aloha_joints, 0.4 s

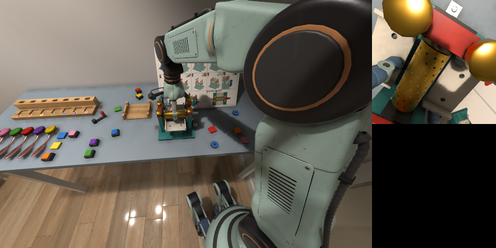R joints -12 9 91 0 70 27, 457 101 94, -7 3 -100, 96 -26 -8, 94, tips 0 -54 147, 49 27 146, -48 27 146. Torso joints 72. Base. Camera 76 185 507, 57 -20 -80, -34 -94 0
[-0.212, 0.157, 1.590, -0.005, 1.230, 0.476, 0.66, 0.000, -0.054, 0.147, 0.049, 0.027, 0.146, -0.048, 0.027, 0.146, 0.072, 0.000, 0.000, 0.000]

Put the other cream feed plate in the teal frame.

[-0.211, 0.162, 1.597, -0.005, 1.218, 0.476, 0.56, 0.000, -0.054, 0.146, 0.004, 0.021, 0.135, -0.003, 0.021, 0.135, 0.072, 0.000, 0.000, 0.000]
